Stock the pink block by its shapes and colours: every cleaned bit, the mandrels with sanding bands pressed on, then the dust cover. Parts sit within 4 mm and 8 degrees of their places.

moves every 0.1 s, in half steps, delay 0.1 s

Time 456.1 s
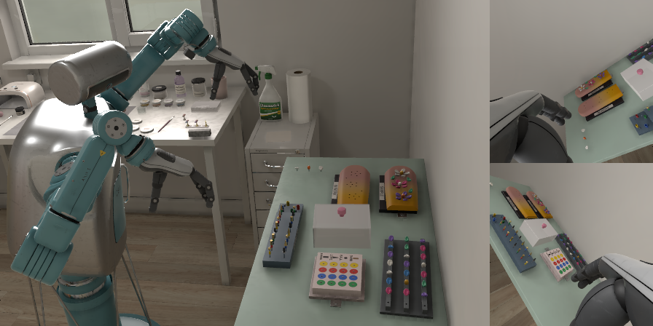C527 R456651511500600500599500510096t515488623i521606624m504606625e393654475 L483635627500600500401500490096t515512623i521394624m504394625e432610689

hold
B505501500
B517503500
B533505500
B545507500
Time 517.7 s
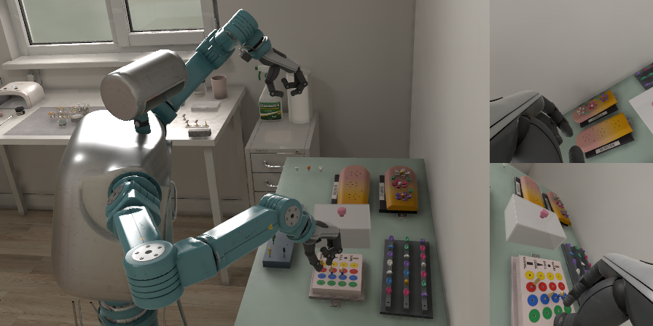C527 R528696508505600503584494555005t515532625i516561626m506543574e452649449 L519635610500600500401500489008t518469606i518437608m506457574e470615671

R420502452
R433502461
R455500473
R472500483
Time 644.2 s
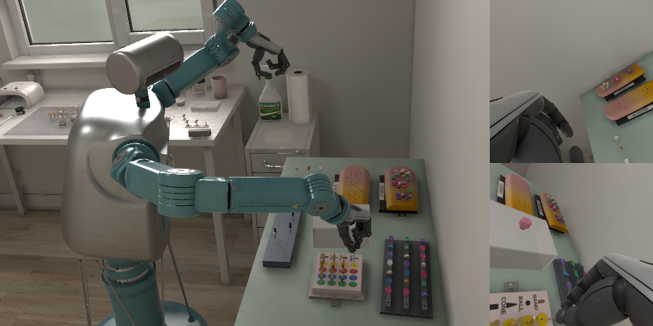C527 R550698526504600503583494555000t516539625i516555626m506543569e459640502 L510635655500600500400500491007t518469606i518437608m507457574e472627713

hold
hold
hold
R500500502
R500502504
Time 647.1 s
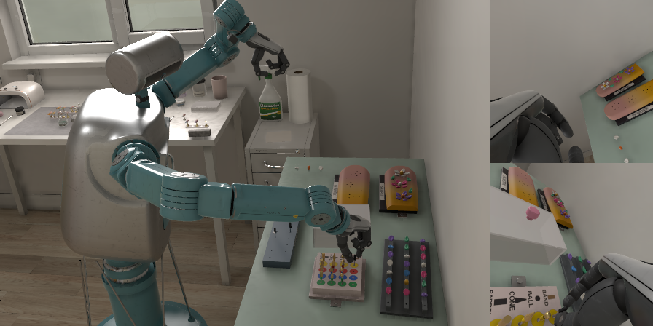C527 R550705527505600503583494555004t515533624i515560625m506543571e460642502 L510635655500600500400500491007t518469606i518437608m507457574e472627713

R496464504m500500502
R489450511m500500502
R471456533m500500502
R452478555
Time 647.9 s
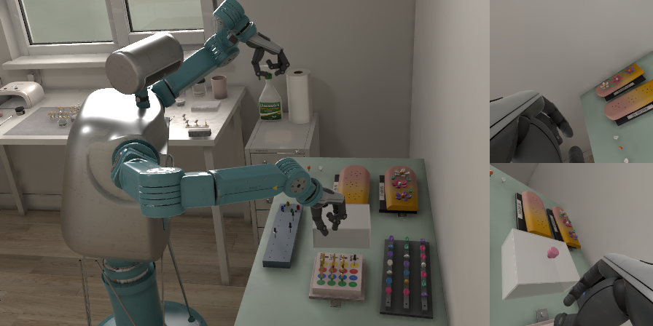C527 R536695543505600503583494555005t515532624i515562626m506543574e450637499 L510635655500600500400500491007t518469606i518437608m507457574e472627713

R437500573
R439500573
R443500568
R448500560
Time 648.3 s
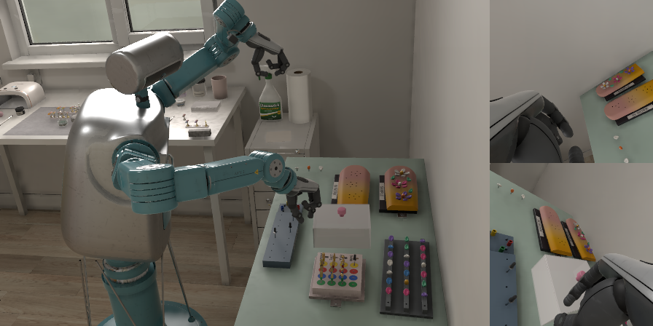C527 R521694561505600503583494555005t515532624i515562626m506543574e446633498 L510635655500600500400500491007t518469606i518437608m507457574e472627712

R461502546
R473502531
R486500518
R493498509
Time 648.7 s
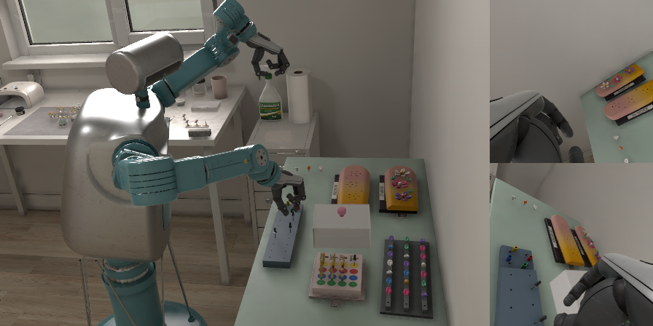C527 R515695568505600503583494555005t515532624i515562626m506543574e446631499 L510635655500600500400500491007t518469606i518437608m507457574e472627712

hold
hold
hold
R500510500
R500522500
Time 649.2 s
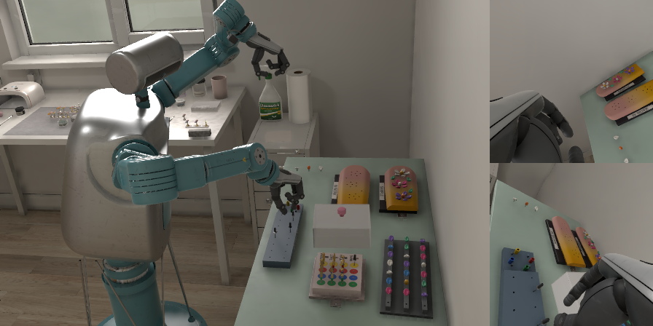C527 R514694569505600503583494555005t515532624i515562626m506543574e446630499 L510635655500600500400500491007t518469606i518437608m507457574e472627713

R500538500
R500548500
R500542500
R502528500t500502500i500497500
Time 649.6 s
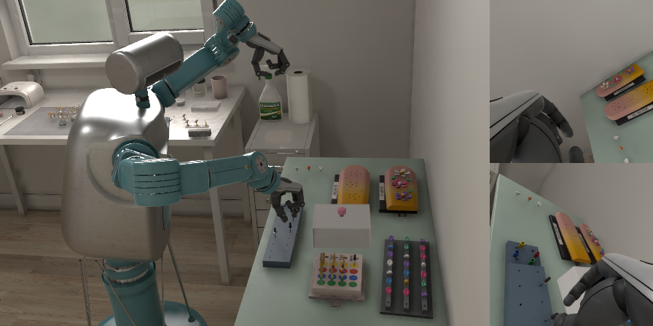C527 R514702569505600503583494555005t515532624i515562626m506543574e449632500 L510635655500600500400500491007t518469606i518437608m507457574e472627713

R502516500t500504500i501495500
Ri501495500
R500502500t500504500i501494500
Rt500504500i501495500
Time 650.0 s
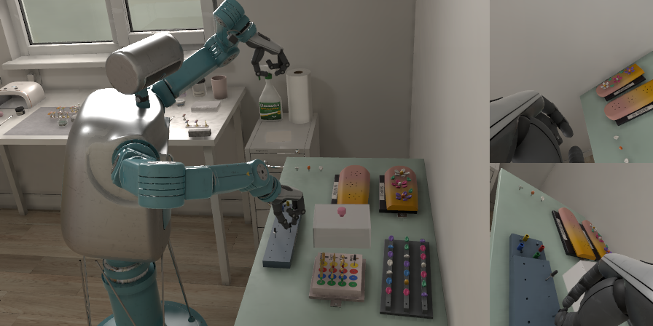C527 R514706569505600503583494555000t515535624i516558626m506543574e450633500 L510635655500600500400500491007t518469606i518437608m507457574e472627713

Ri501494499
Rt500500499i500498499
Rt500503499i500496499m500500498
R500498500m500500497
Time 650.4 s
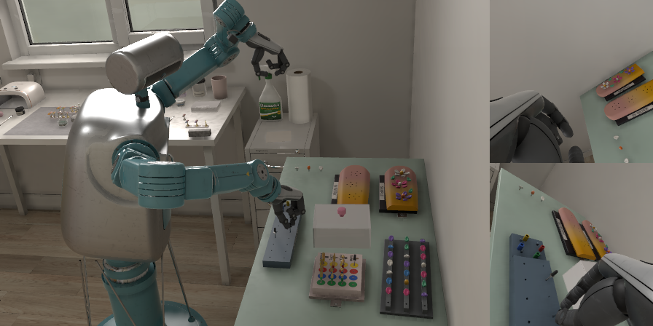C527 R514706569505600503583494555000t515536624i517554626m506543574e450633500 L510635655500600500400500491007t518469606i518437608m507457574e472627713

R500494500m500500497
R500490500t501504499i501496499m500500497
R500486500
R500484500m500500498
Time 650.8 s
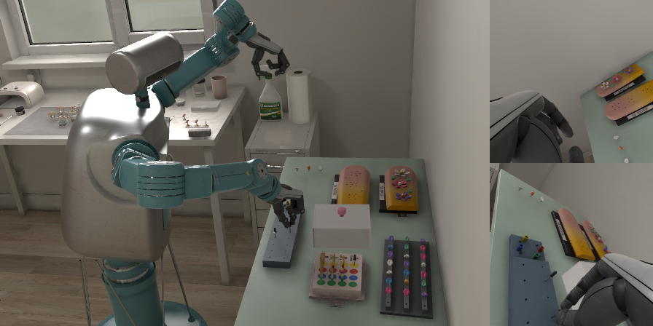C527 R514705569505600503583494555000t515537624i516554626m506543571e450633500 L510635655500600500400500491007t518469606i518437608m507457574e472627713

R500480500
R500468500
R504456498
R514444480
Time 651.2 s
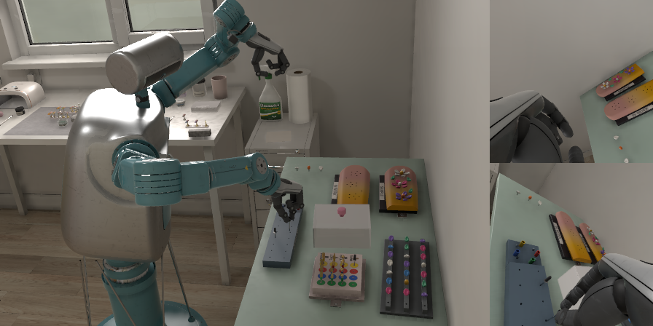C527 R514700569505600503583494555000t515537624i517554626m507543569e448631500 L510635655500600500400500491007t518469606i518437608m507457574e472627713

R528442459
R544462437
R556486420
R563500411
